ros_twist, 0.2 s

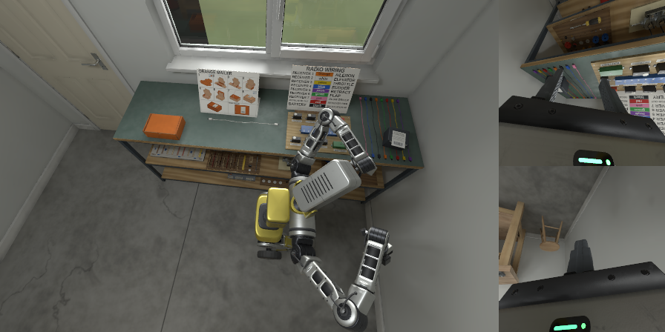R 356 -243 204, 30 -43 -85, 82 58 0, 0. L 354 234 204, 30 43 -85, -82 57 0, 65. Base. Camera -138 -300 1233, -8 43 -90, 100 8 -5

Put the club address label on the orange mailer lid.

right_twist: {linear: {x: 0.000, y: 0.000, z: 0.000}, angular: {x: 0.00, y: 0.00, z: 0.00}}
right_gripper: {position: 0.000}
left_twist: {linear: {x: 0.000, y: 0.000, z: 0.000}, angular: {x: 0.00, y: 0.00, z: 0.00}}
left_gripper: {position: 0.065}
cmd_vel: {linear: {x: 0.067, y: 0.000}, angular: {z: 0.00}}
